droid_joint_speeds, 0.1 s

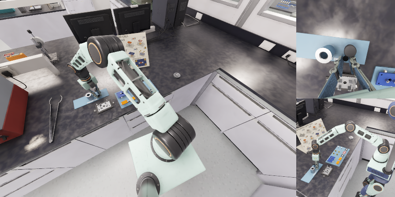R joints -20 59 18 69 -19 55 11, 566 314 885, -1 0 -100, 50 -87 0, 18. Torso joints 405. Base. Camera -14 109 1529, 51 -20 -83, -37 -93 0

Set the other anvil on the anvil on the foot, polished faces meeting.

[0.04, -0.28, 0.05, 0.03, 0.07, 0.24, -0.04, 0.94, 0.000, 0.000, 0.000, 0.00]
